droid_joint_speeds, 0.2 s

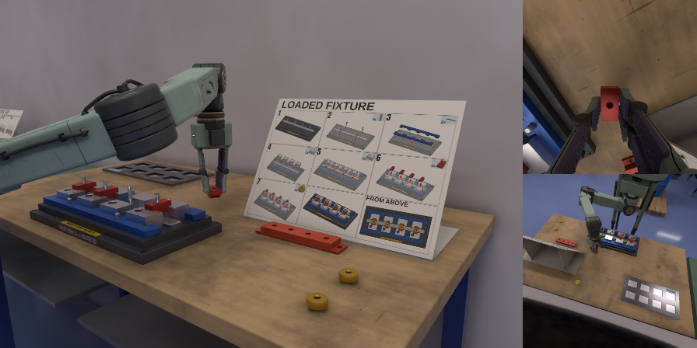R joints 65 105 -79 100 -73 99 -30, 705 -112 929, 0 0 -100, 93 -38 0, 24. Torso joints 596. Base. Camera 82 -832 1164, 72 66 -22, 67 -74 -2

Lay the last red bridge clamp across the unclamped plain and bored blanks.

[0.32, 0.19, 0.20, 0.49, 0.31, -0.03, 1.15, 1.00, 0.000, 0.000, 0.000, 0.00]
